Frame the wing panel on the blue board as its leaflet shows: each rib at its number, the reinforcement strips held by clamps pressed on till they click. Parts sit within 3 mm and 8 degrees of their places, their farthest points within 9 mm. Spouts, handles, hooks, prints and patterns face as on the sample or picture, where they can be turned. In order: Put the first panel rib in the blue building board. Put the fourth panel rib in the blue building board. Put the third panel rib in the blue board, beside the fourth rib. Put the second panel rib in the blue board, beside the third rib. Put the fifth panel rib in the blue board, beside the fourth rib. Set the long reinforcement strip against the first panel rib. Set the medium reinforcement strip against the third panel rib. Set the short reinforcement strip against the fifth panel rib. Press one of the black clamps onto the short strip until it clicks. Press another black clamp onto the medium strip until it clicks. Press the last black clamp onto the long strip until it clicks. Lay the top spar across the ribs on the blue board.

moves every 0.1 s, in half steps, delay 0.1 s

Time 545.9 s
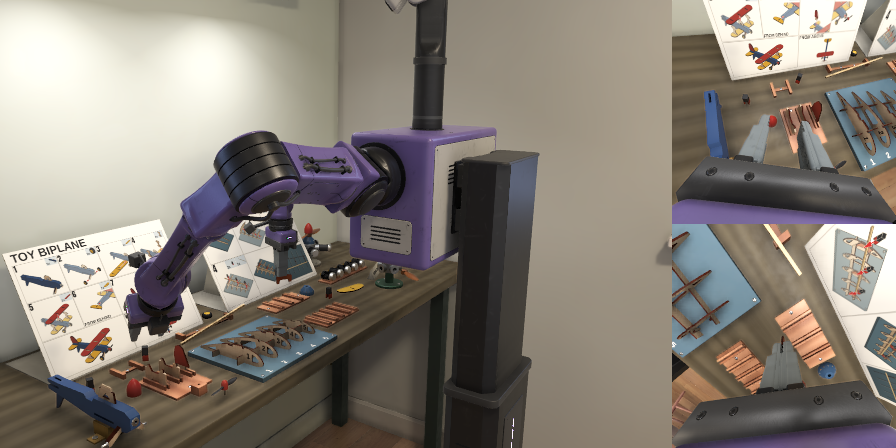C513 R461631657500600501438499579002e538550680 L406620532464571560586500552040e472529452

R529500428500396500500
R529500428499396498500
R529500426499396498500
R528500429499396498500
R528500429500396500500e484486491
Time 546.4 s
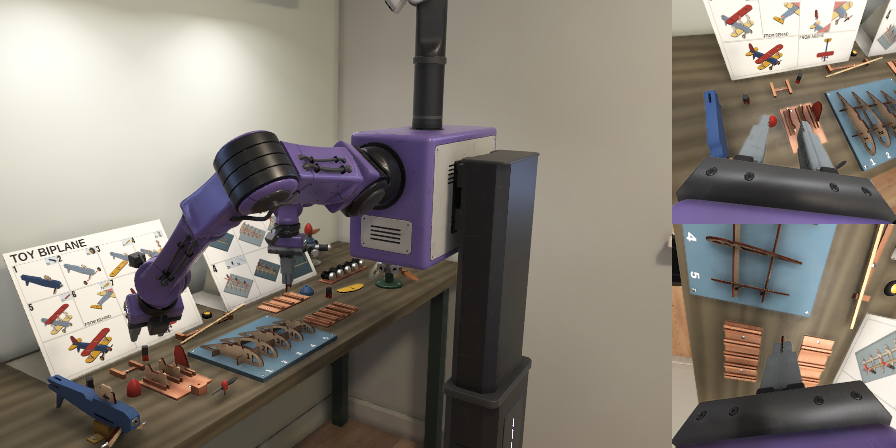C513 R467631642500600500401500513002e536547679 L406620532464571560586500552040e472529452

R529500426500396500500e481490488
R530502423499398498500
R528506429499400498500
R523514439499408498500
R517528458500430500500
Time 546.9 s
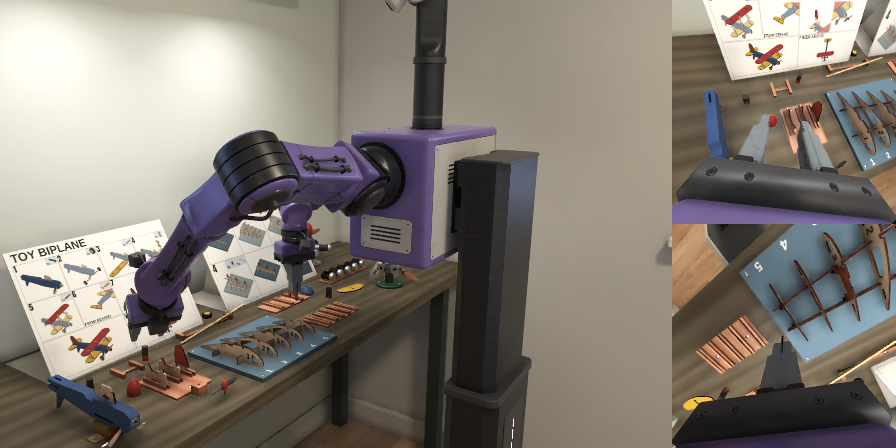C513 R473631626500600500420500440002e532544677 L406620532464571560586500552040e472529452

R511542473500456500500
R506548487500478500500
R502544495
R502530499
R500516500
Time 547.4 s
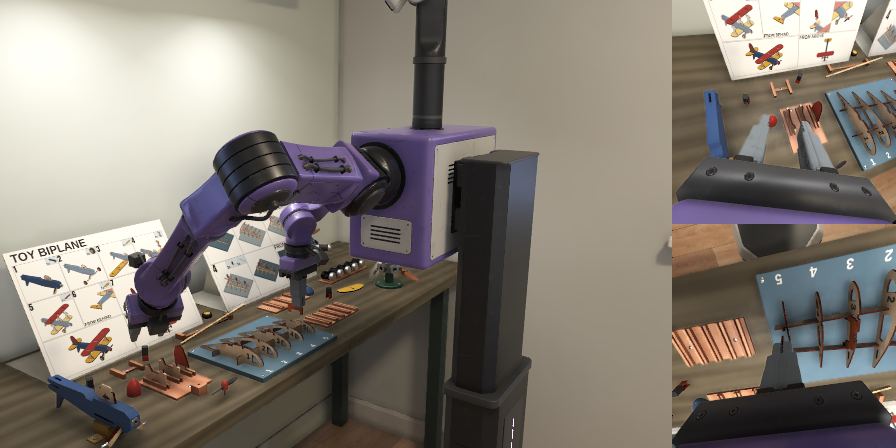C513 R475638620500600500444500417002e528547673 L406620532464571560586500552040e472529452

R500506500
hold
hold
hold
R499504496
R497508492
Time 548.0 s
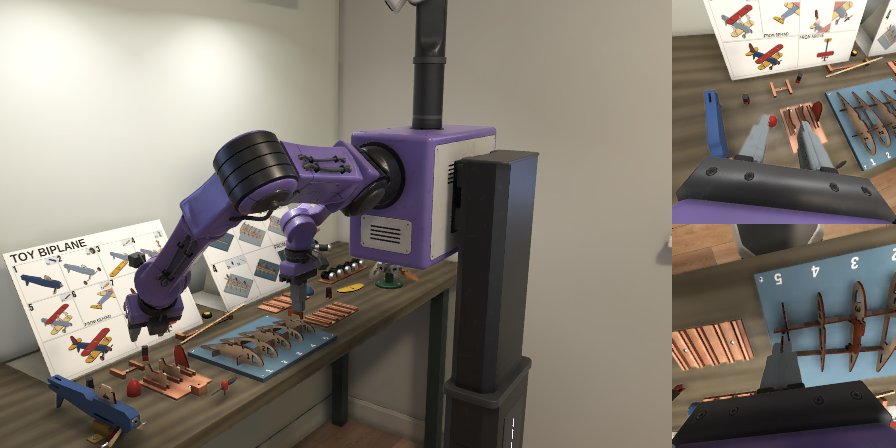C513 R475641620500600500445500417002e527548673 L406620532464571560586500552040e472529452

R497514492
R499518496
R501516497
R502512499
R502512499
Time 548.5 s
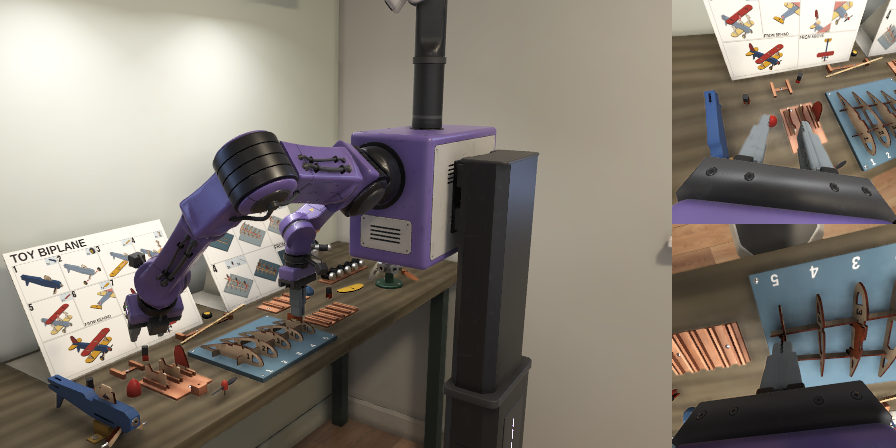C513 R475644619500600500444500417002e526550672 L406620532464571560586500552040e472529452

R500514500
R500516500
R500514500
hold
R500504500
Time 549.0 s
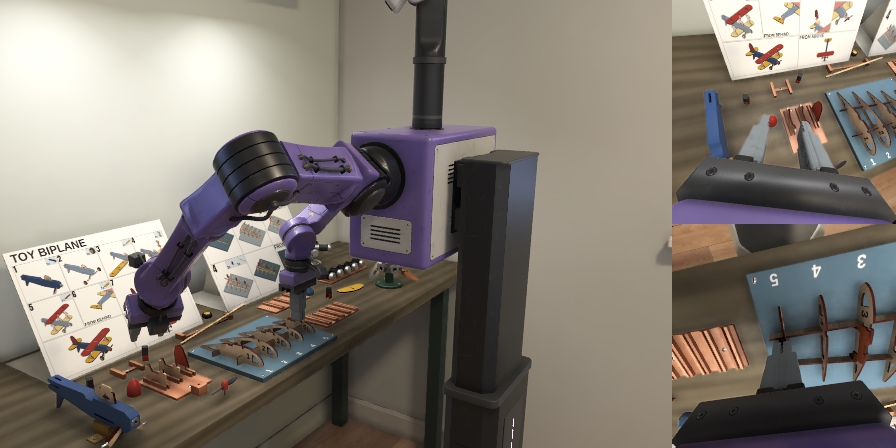C513 R475647619500600500445500417002e526551671 L406620532464571560586500552040e472529452

hold
hold
R500502500500500500518
hold
hold
hold
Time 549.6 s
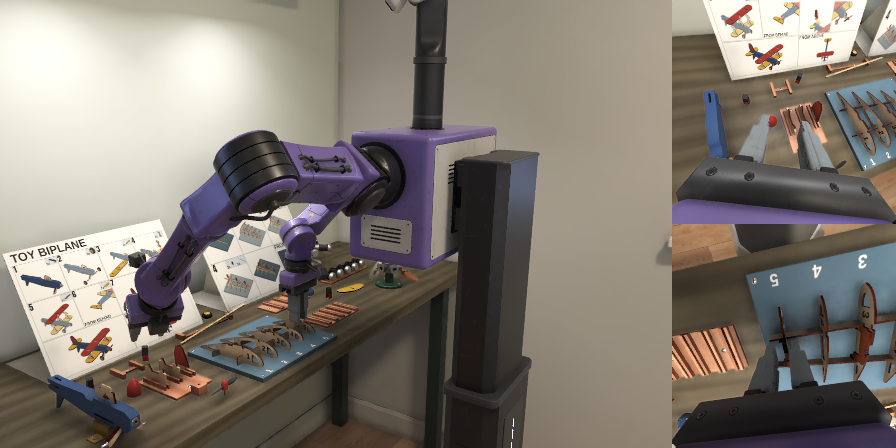C513 R475648619500600500445500417020e526552671 L406620532464571560586500552040e472529452

R500494500
R500484500
R500466500497508499514
R500448500497518497500e514480516
R503440503494540494500
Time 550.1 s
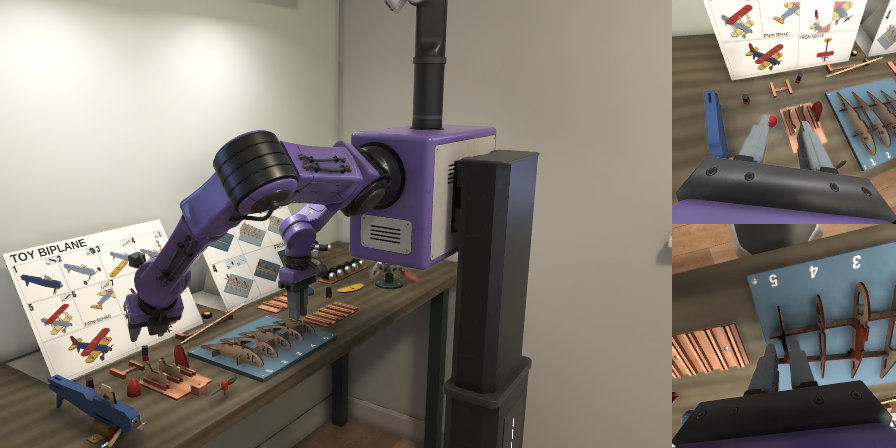C513 R475644618500600500443500418032e526550672 L406620532464571560586500552040e472529452

R507444508490564489500
R513458523485584486500
R516474545481592488500
R521486565480596490500
R522496575478596493500
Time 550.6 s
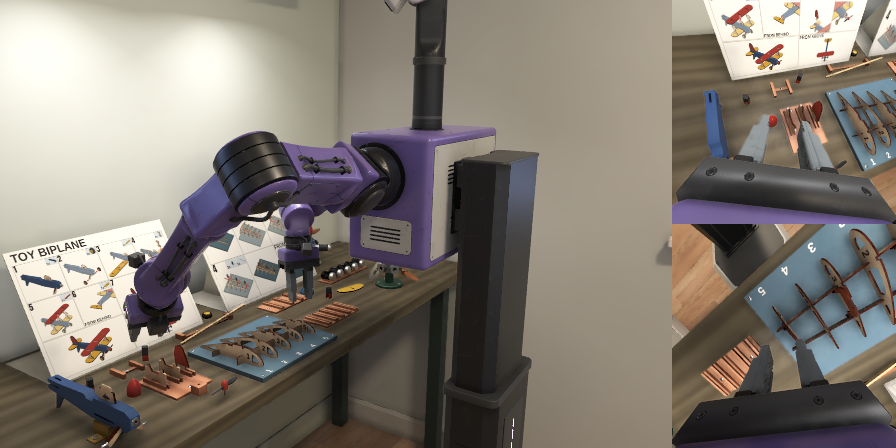C513 R477635623505599489409499458034e533549677 L406620532464571560586500552040e472529452

R523500577478596497500
R521502575477596500500e612528539
R518502574478596504500e615528531
R516502575479596506500
R516502579480596509500
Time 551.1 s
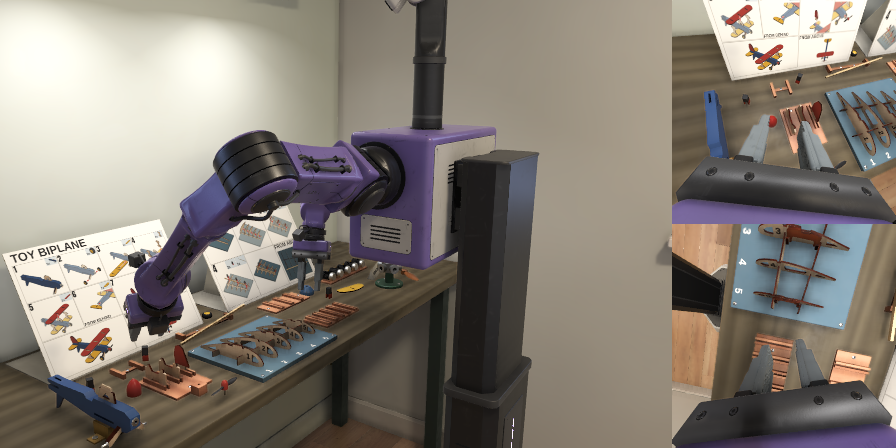C513 R481634639491596472404499528034e556554687 L406620532464571560586500551040e472529452

R514500580481596511500
R514500582482596515500
R515502584485596518500
R516502586488596519500
R516500588490596520500
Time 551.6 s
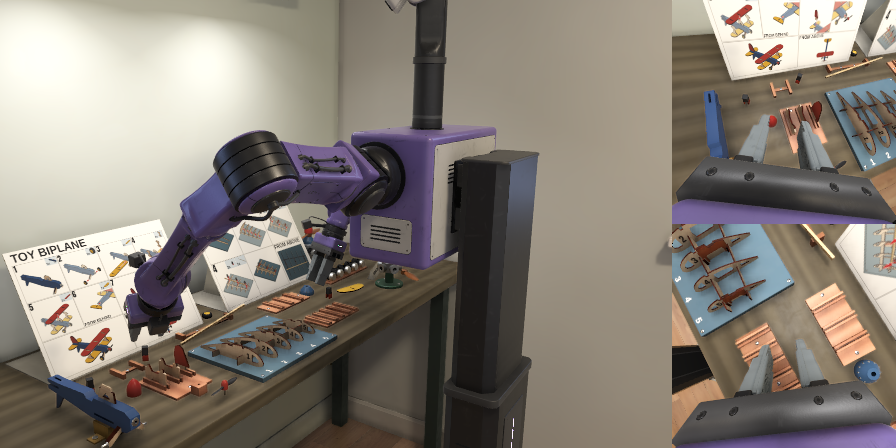C513 R484635657462590477446499584034e579555689 L406620532464571560586500551040e472529452

R515498590493596522500
R518500591495596523500
R518502593498596524500
R522504596502596525500e534512488
R522512590506588521500e518520491
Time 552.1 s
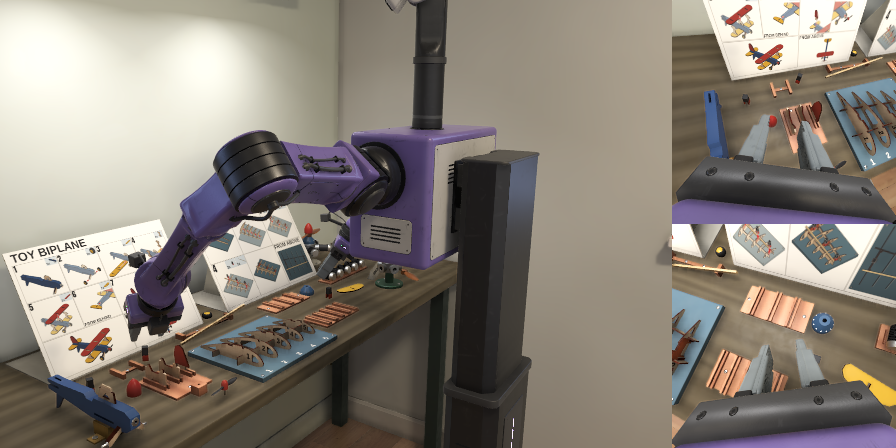C513 R488635674443582504507499600034e594554687 L406620532464571560586500551040e472529452

R519522570506572517500
R512534547505550513500
R504542524503528508500
R501538510
R501526502
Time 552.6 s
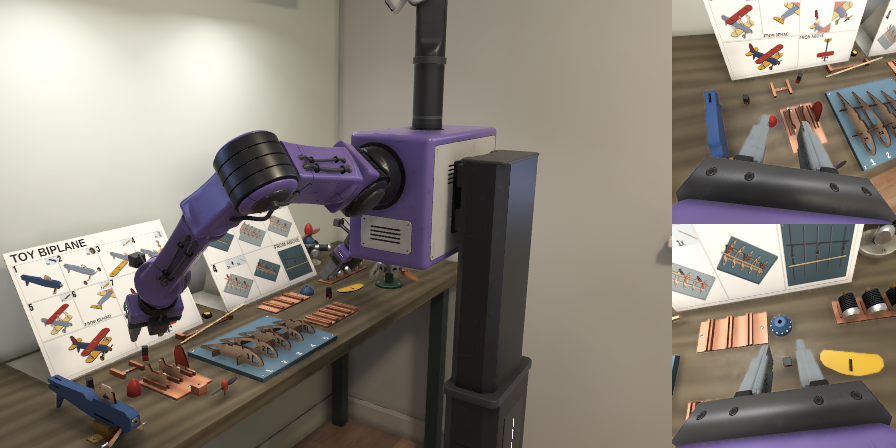C513 R491641688443575535553500585034e594559685 L406620532464571560586500552040e472529452

hold
hold
hold
hold
R499510498
R499520496500498500500
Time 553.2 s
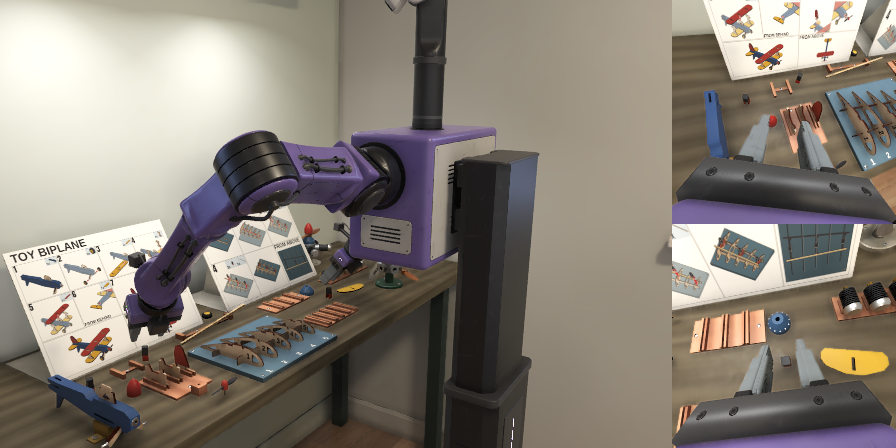C513 R491643688444575536554500584034e593560685 L406620532464571560586500552040e472529452

R499532496
R499534496
R499526498
R500516500500500500466
hold
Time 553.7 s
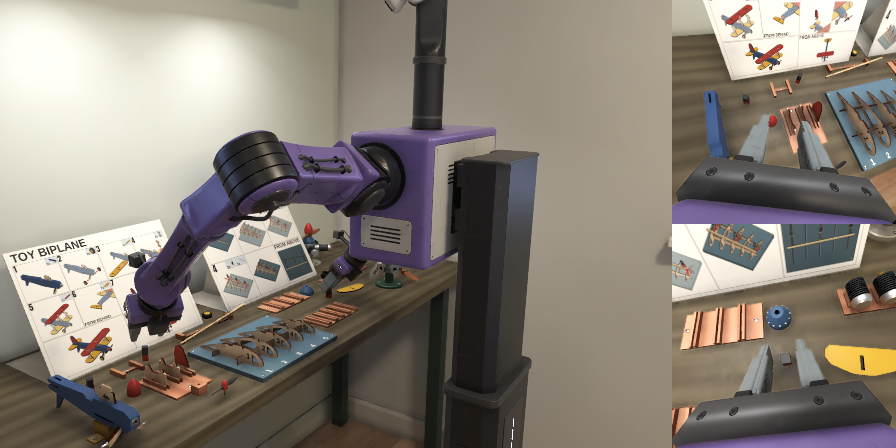C513 R491649688443575535553500585034e591563685 L406620532464571560586500552040e472529452

hold
hold
R502500499
R502490499
R502476499
R500452500
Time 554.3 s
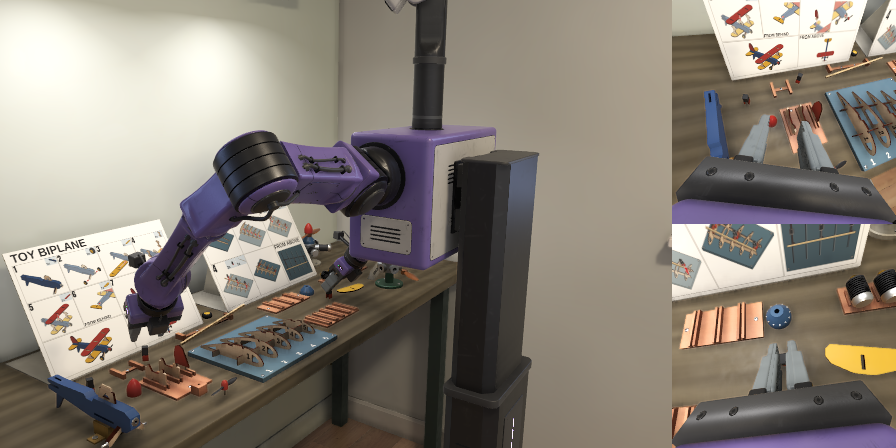C513 R491649688443575535553500585012e591563685 L406620532464571560586500552040e472529452

R497432499500496500500
R496416495499478498500
R491414482499456498500
R482430451500440500500
R472452416501432502500
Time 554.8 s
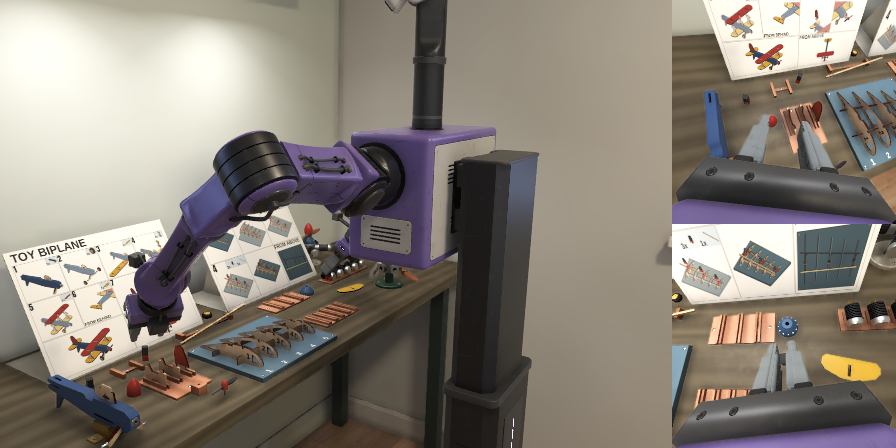C513 R490634686440575526539500592012e596556685 L406620532464571560586500551040e472529452

R464474388501428502500
R459488372500426500500e469512507
R457496367500426500500e455518510
R458500364498426501500e442522510
R460500365498424501500
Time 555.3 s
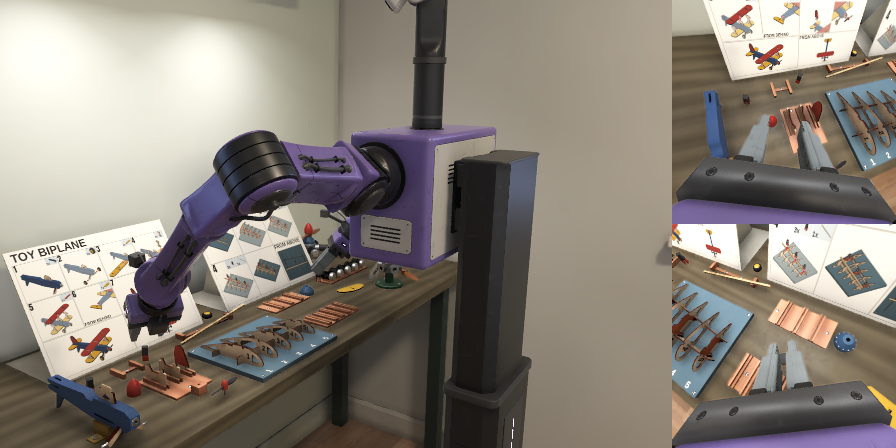C513 R482629661434575492488500599012e594554686 L406620532464571560586500552040e472529452

R462500365500424500500
R464500364500424500500
R465500366500426500500
R467504372500430500500e396520495
R470508381500434500500e400526487
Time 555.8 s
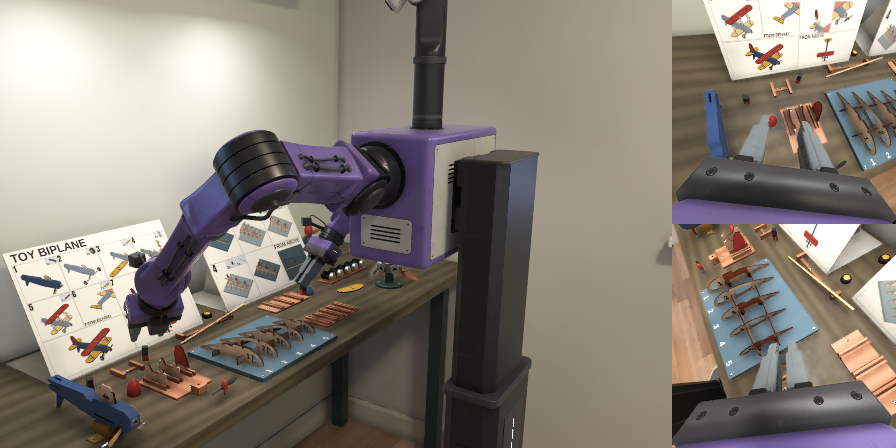C513 R474629633448575459437500578012e576558689 L406620532464571560586500552040e472529452

R478522410500450500500e417528483
R488536443500466500500
R497546473500482500500
R499542492
R502530499
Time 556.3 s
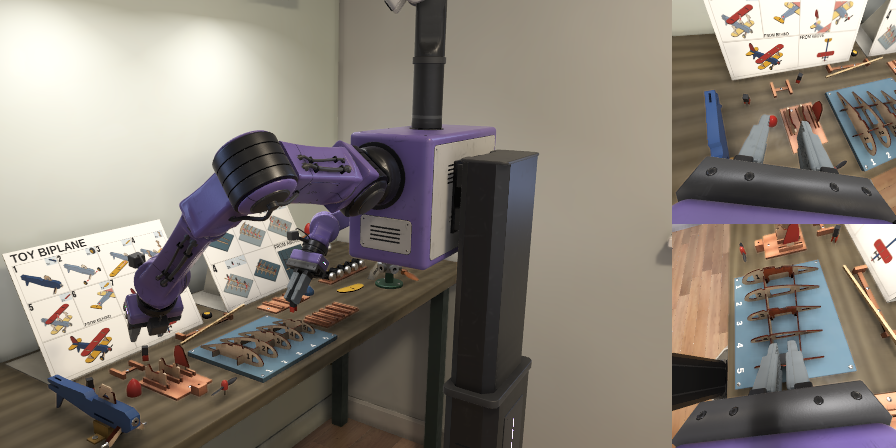C513 R470636618463575445417500556012e560563686 L406620532464571560586500552040e472529452

R500516500
hold
hold
hold
R501506502
R501512502
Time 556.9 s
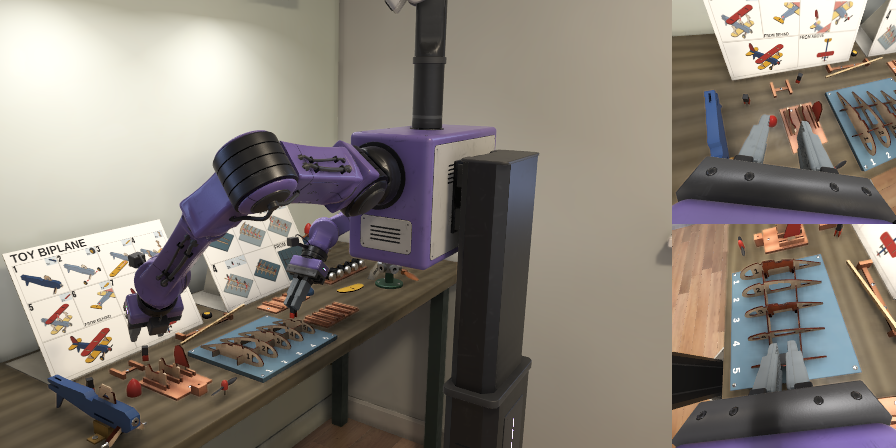C513 R470639617463575445417500556012e559565685 L406620532464571560586500552040e472529452

R501518502
R500522500
R500522500
R500524500
R502522499
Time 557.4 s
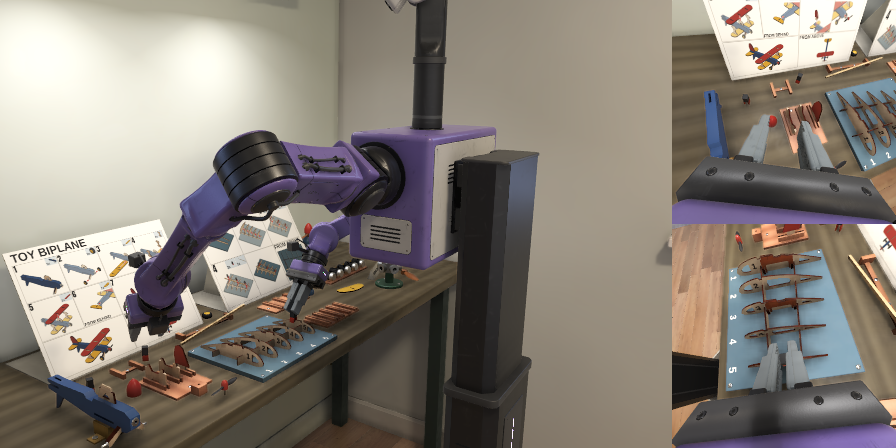C513 R470642618463575445417500556012e558566684 L406620532464571560586500552040e472529452

R502522499
R500514500500502500500
R500516500
hold
R500514500499500498500
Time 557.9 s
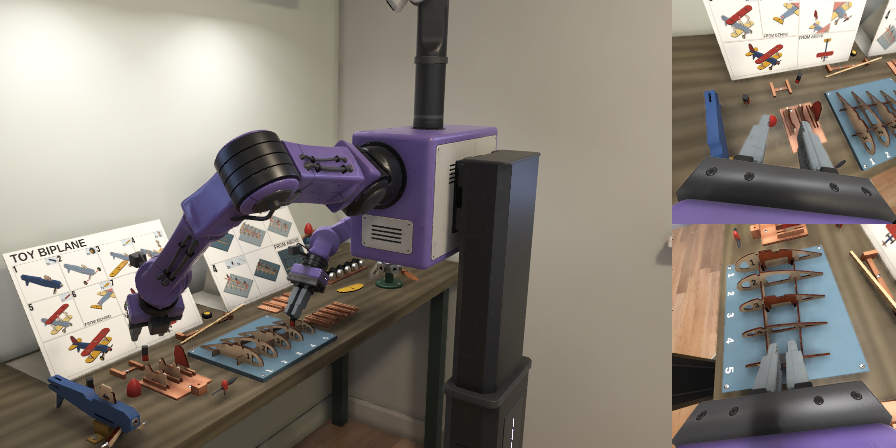C513 R470644618462574445417499556012e558568684 L406620532464571560586500551040e472529452

hold
hold
hold
R498518501
R498522501
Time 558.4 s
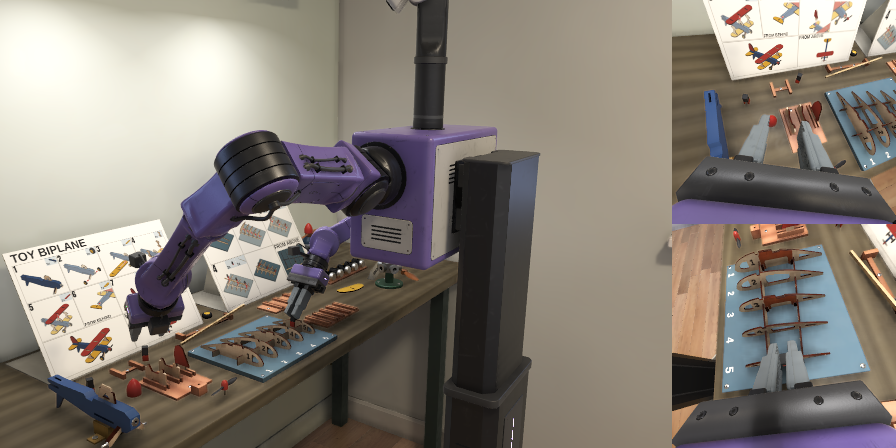C513 R470645618462574445417500556012e558568684 L406620532464571560586500552040e472529452

R498526501
R498530501
R498532501
hold
hold
R498536501
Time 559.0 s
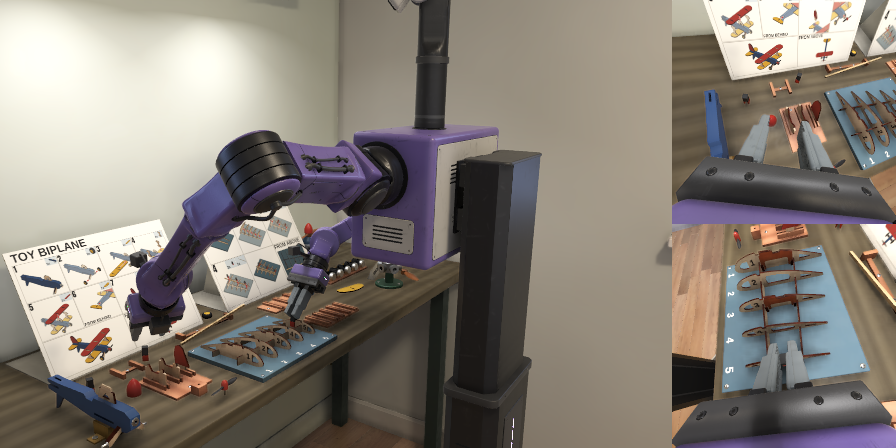C513 R470645618462574444417500556012e558568683 L406619531463571561586500552040e472529452

R498540501
hold
hold
R498542501
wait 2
R498546501
R498550501
hold
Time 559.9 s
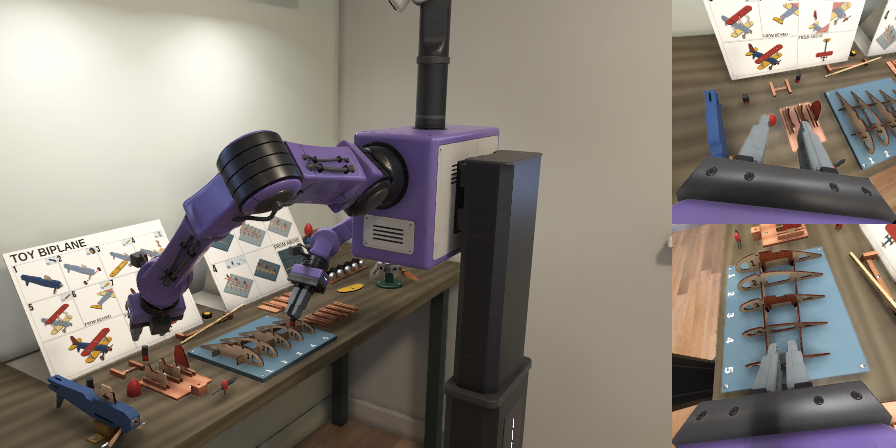C513 R470645618462573444417499556012e558568683 L407619531463571561586500552040e472529452

R493504505499500498500
hold
hold
hold
hold
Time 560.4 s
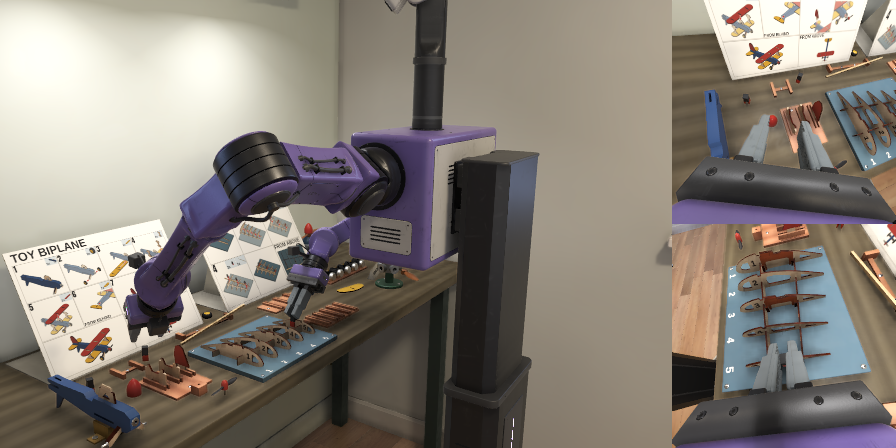C513 R470645618463573443417501555012e559568684 L406620532464571560586500552040e472529452

R492502503
hold
R492500503
hold
hold
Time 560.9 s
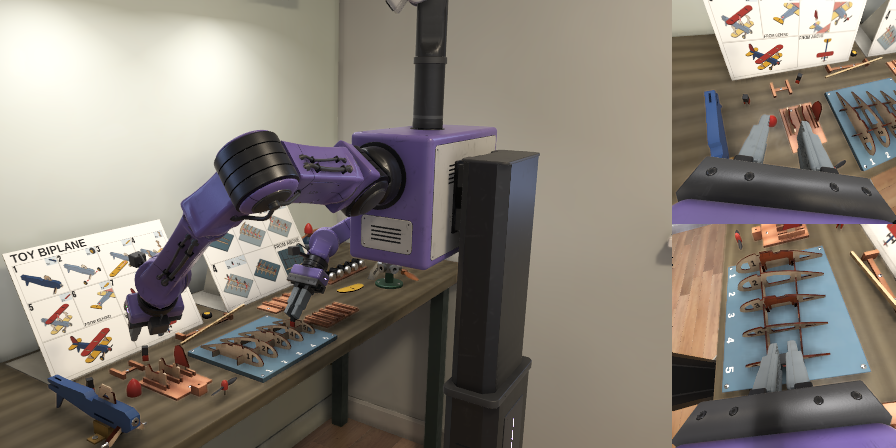C513 R470645618463573443417500556012e558568683 L406619532464571560586500552040e472529452

R493500505501500502517 L492506501497492499494
L491508512497488497500e468474524
R494498502 L495510521497488497500e471486519
R500494500 L495508527499488496500e480510509
R502490499 L493506522499486498500e493530498
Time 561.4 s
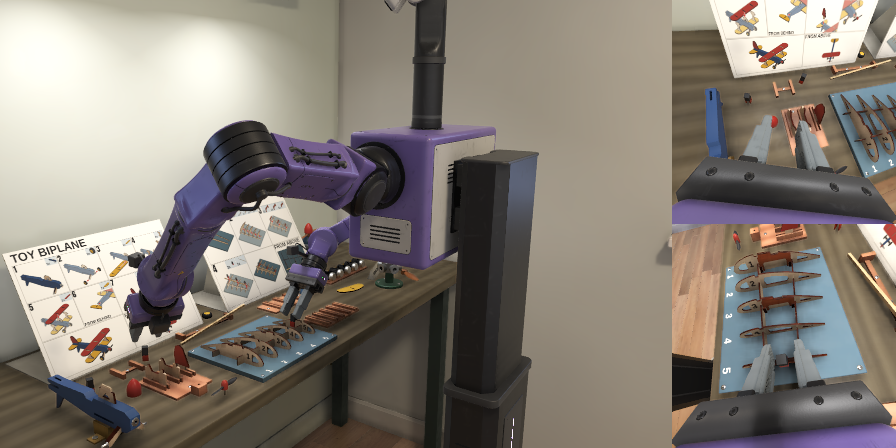C513 R469644618462573444417500556029e558568683 L405621534462573557583500556034e469526455

R502490499 L489504517497482499500
R501492497 L488504515497482499500
R500492500 L487504517497484499500
R499482503500504500511 L486510526495478498500
R499456503500512500500 L478518546491462493500
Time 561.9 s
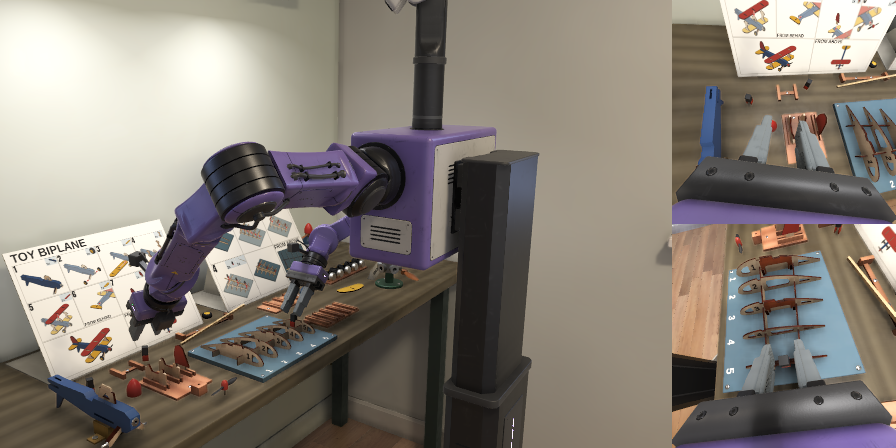C513 R470642618462573444417500556029e559567684 L403622538456574551575499566034e468533454

R502436512500526500500 L469522566490444491500
R515432537498544501500 L462526577490434489500
R531442568499556503500 L461526582491430486500
R546456594497562503500 L464526583492428484500
R556468609497566503500 L469526585492428484500
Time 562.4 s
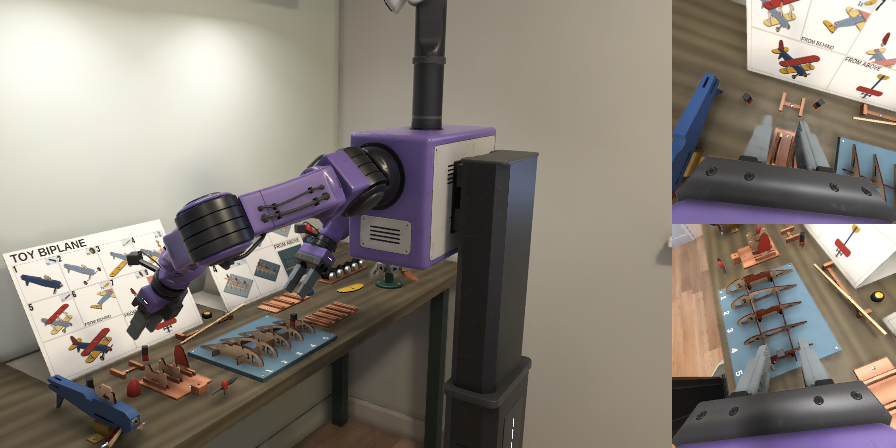C513 R473630625448573456434499576040e567561688 L396627552447581525543500590034e456551463

R563476616497568503500 L471528585494428483500
R564478619499568503500 L472530587496428482500e446576645
R565478621499568503500 L470532589500430481500
R565478621499566503500 L473536586500434483500
R563480616499564503500 L481542571501444485500
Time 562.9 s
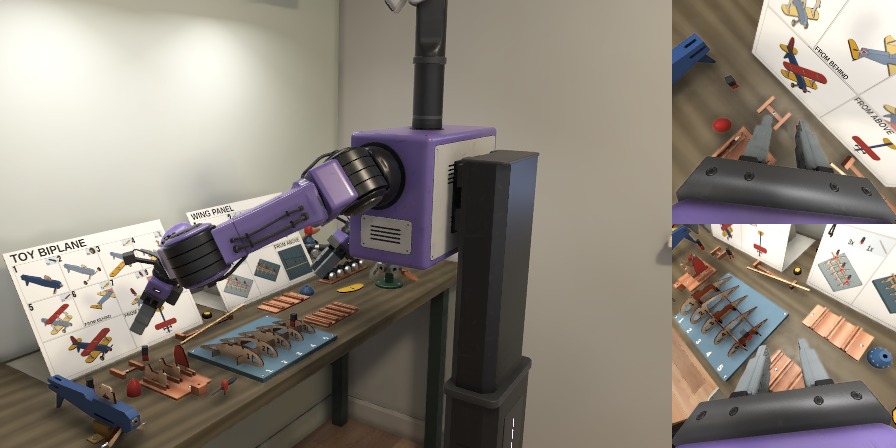C513 R486625650431571485478499598040e594554686 L389633570453588496491500600034e443569491

R556482603501558502500 L490548548500458489500
R545486579501546502500 L496552525
R530488555501532502500 L498546507
R517492530501518502500 L500532500
hold
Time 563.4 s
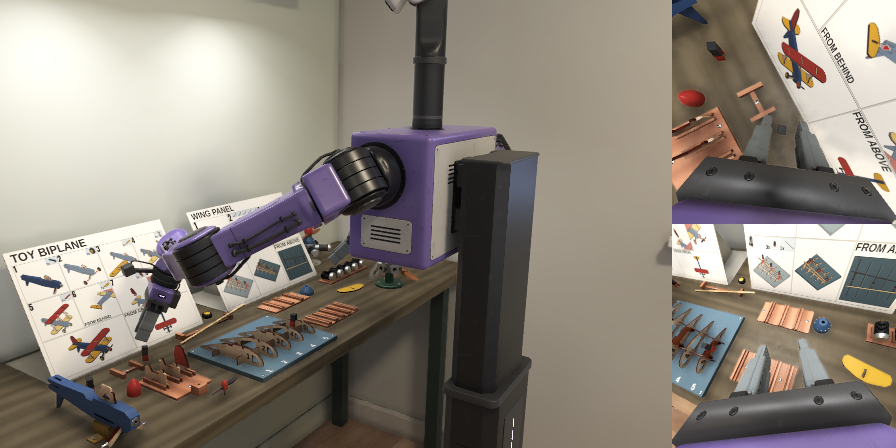C513 R496621669429570510514500599040e608547682 L387643578460591486468501595034e441575511

hold
hold
hold
hold
L500506500
L503514501
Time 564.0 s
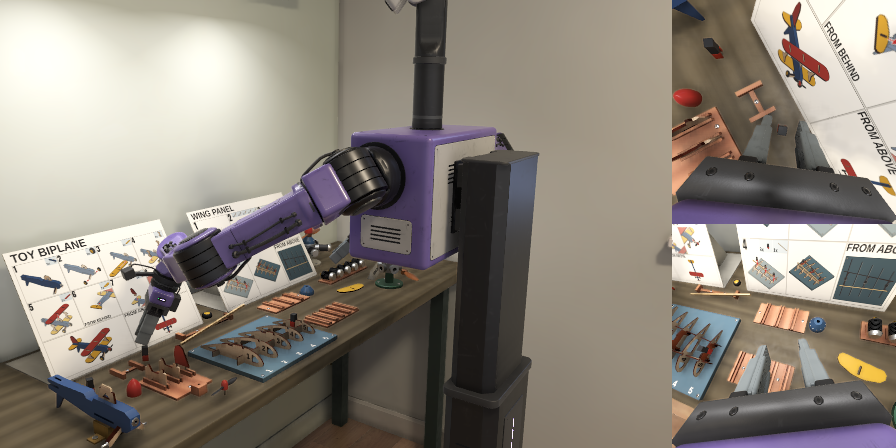C513 R497621670429570512516499599040e609546681 L387644578460591486468501595034e441575511

L503526501
L503534501502500499500
L503536501
L502534499
L500522500
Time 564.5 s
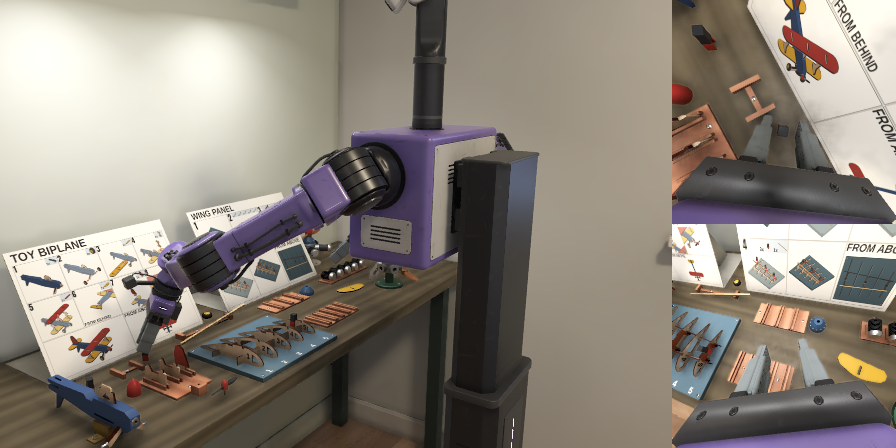C513 R497621670430570512516499599040e609546681 L387650579460591487468500595034e442578512

L500512500501500502466
hold
hold
hold
L500498500
L500490500
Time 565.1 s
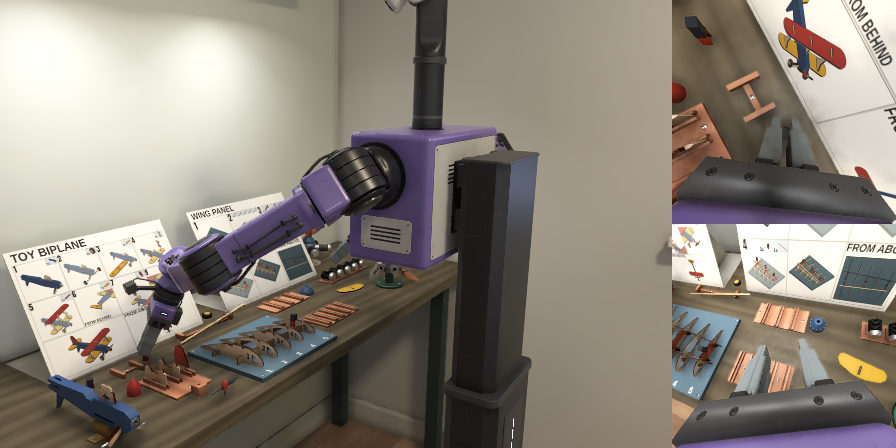C513 R497621670429570512516499599040e609546681 L387652579460591487468500595013e443579513

L500478500
L500456500e494488489
L500436500500502500500
L503418501500512500500
L513410506500526500500
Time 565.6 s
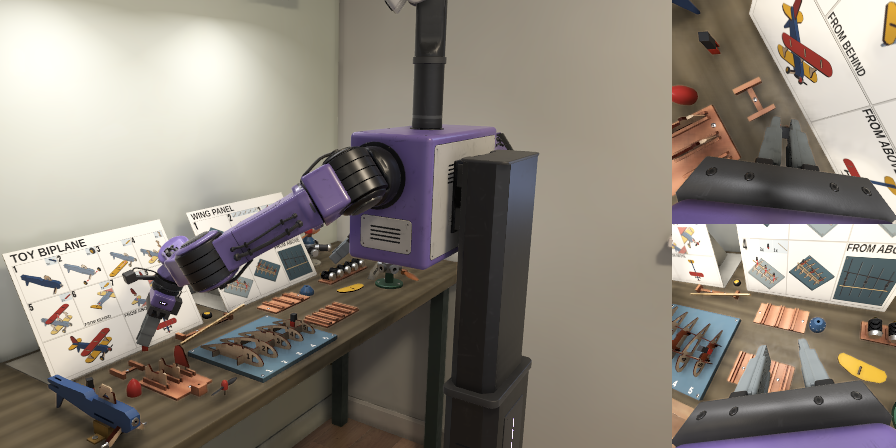C513 R497621670429570512516499599040e609546681 L387644579459591487469499595013e442577511

L546424515499538498500
R500500500 L582448526499542498500
L608474536498544501500
L620490538498544501500
L625498540500544500500e508510487
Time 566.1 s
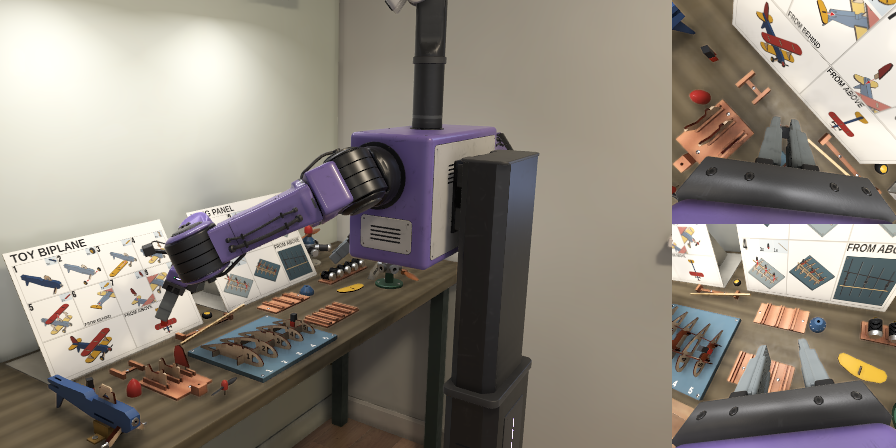C513 R497621670429570512516499599040e609546681 L401632583457590499496500600013e440571503

L624500538499542498500
L626502538499542498500
L624500538499542498500
L625500540499542498500
L625500540502542499500
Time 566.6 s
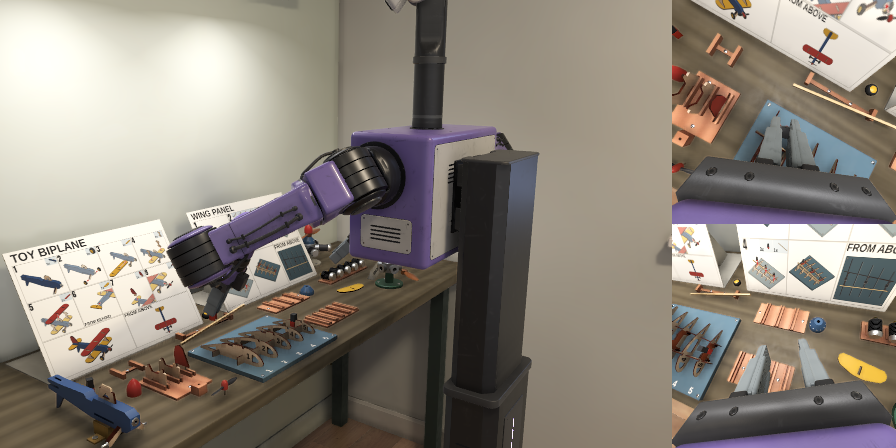C513 R497621670429570512516499599040e609546681 L425632591459590510525500597013e441572502

L622502537500540500500e505520526
L614508534500538500500
L590522525499530498500
L560536519499522498500
L531544510
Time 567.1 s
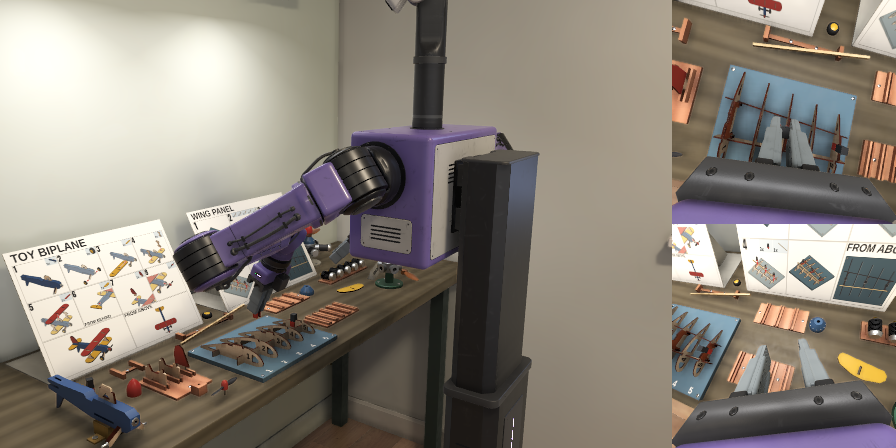C513 R497621670429570512516499599040e609546681 L451634599464591522553500585013e442576508

L512540504
L504528501502502499500
L500514500
hold
hold
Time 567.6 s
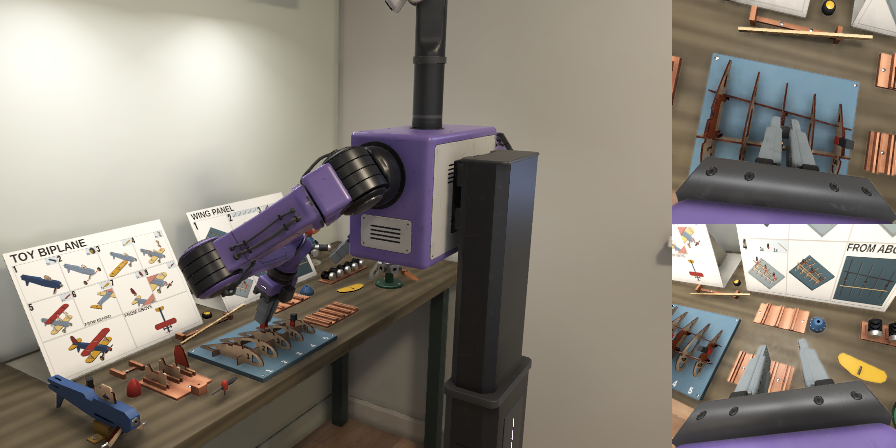C513 R497621670430570512516499599040e609546681 L454640600465591524556500583013e444579509

hold
L499506498
L499512498
L499520498
L500522500
L500522500
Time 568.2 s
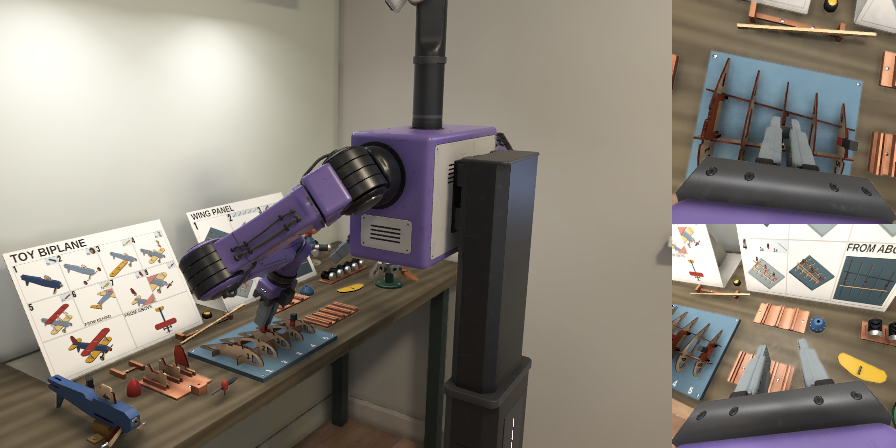C513 R497621670429570512516499599040e609546681 L454642599465591524556500583013e444580508

L501522502
L503522501
L502522499
L500516500
hold
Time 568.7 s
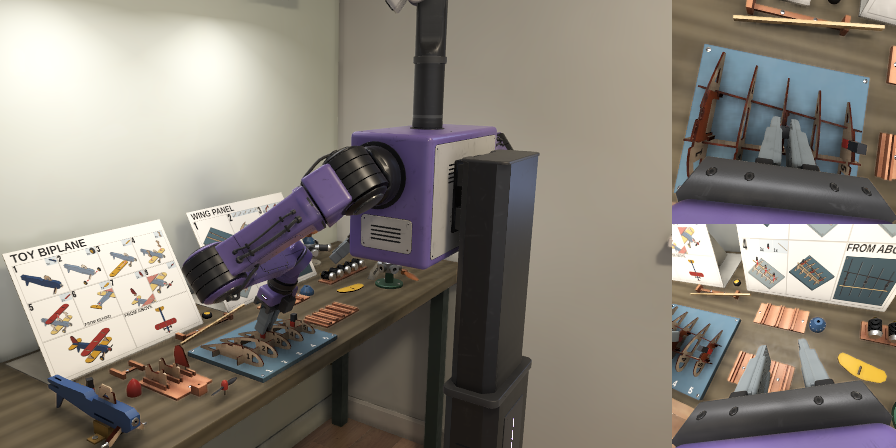C513 R497621670429570512516499599040e609546681 L454646599465590524556500583013e445582509

hold
hold
L498516501
L498516501
hold
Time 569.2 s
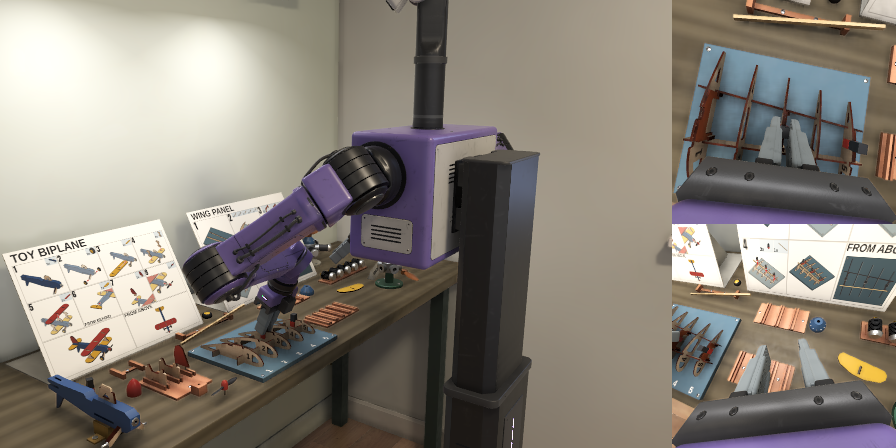C513 R497621670429570512516499599040e609546681 L454646599465591524556500583013e445582509

hold
hold
L498514501
L498510501
L500504500
L500498500
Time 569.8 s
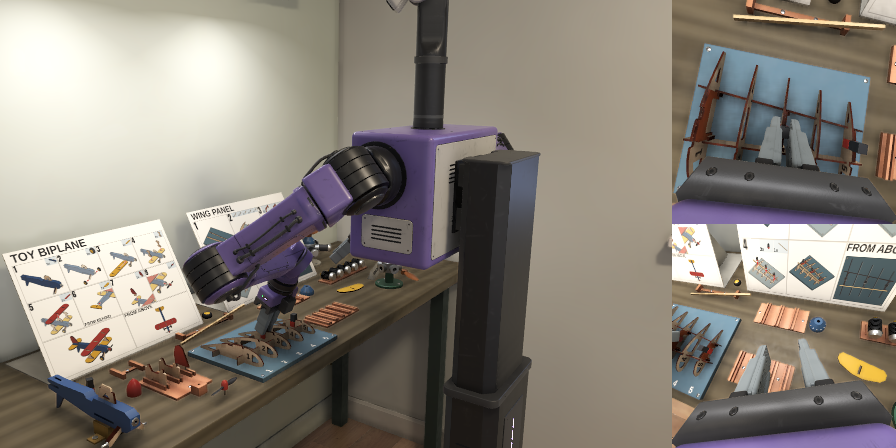C513 R497621670429570512516499599040e609546681 L454646599465591524556500583013e445582509

L500496500
hold
hold
L500496500500500500517
hold
hold
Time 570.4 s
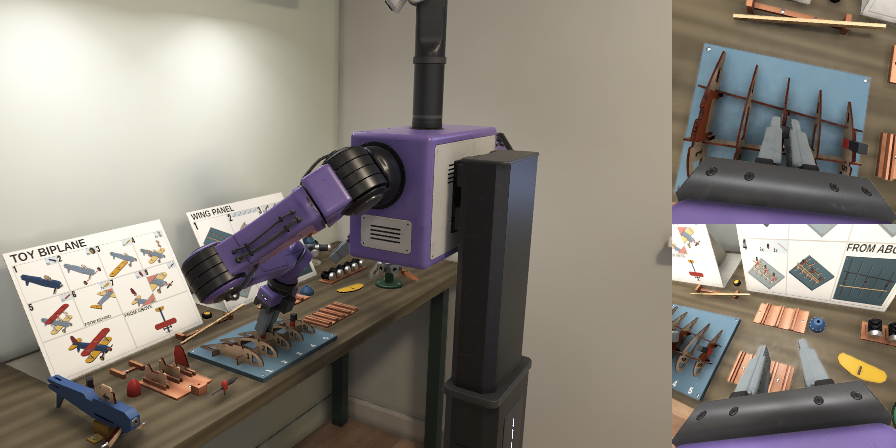C513 R497621670429570512516499599040e609546681 L454646599465591524556500583024e445581509

hold
L500500500
L500490500
L500476500500500500504
L499448498500502500500e489482498
L494428494497504499500e484472491
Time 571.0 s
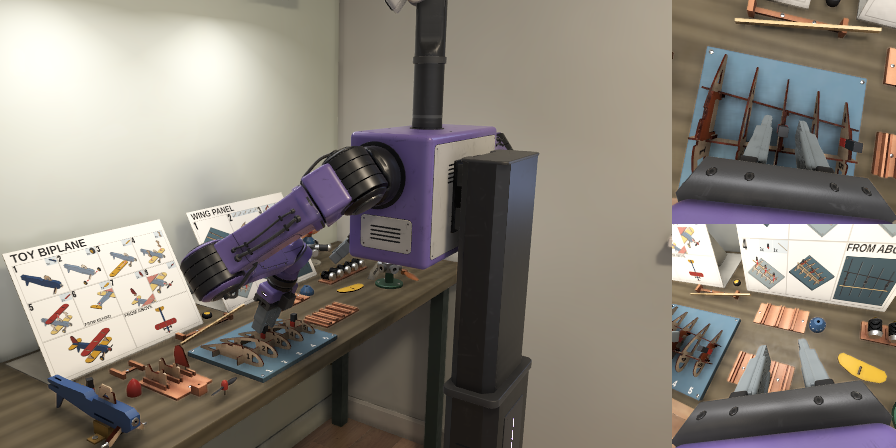C513 R497621670429570512516499599040e609546681 L454644599465591524556500583034e445581509

L465426474497508497500
L434440453496512495500
L408462433495512493500
L397476424495512493500
L393482421495512493500
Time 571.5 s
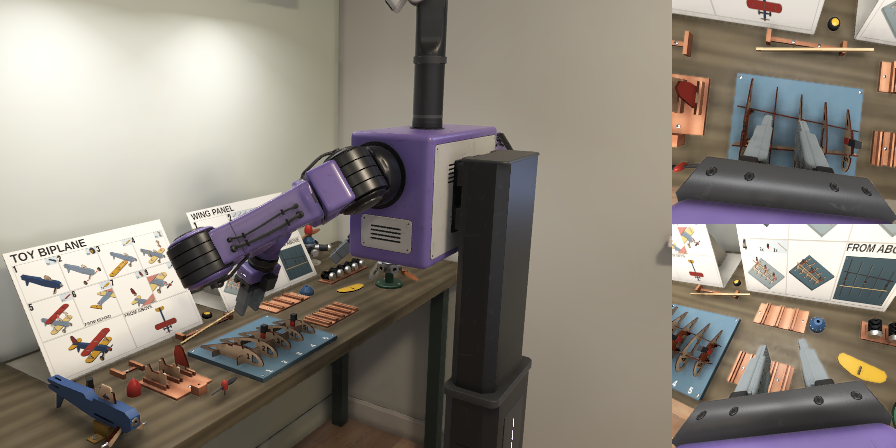C513 R497621670429570512516499599040e609546681 L443631591470592524561500579034e442572499

L393484421496512495500
L393488421494512496500e519460427
L393490421494512496500
L391496420494512494500
L391498420495512493500
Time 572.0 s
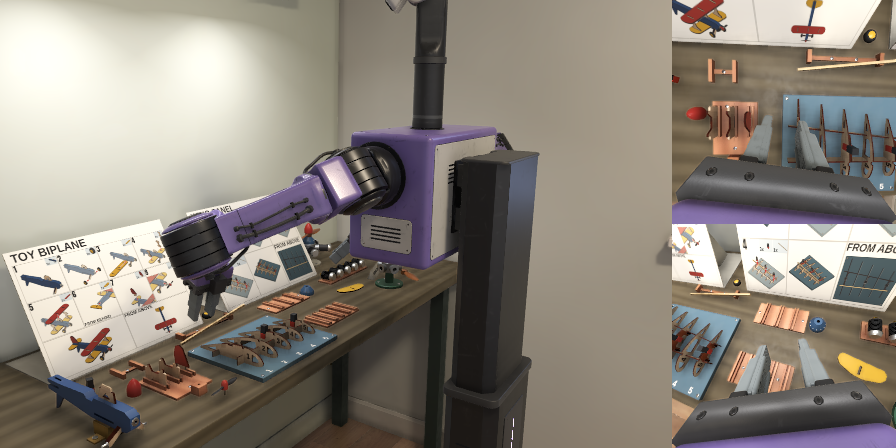C513 R497621670429570512516499599040e609546681 L422628576475594523568500574034e445562482

L391500420496512495500
L393502419494512496500
L393504419494512496500
L393506421494512496500
L391506420494512496500e498502505
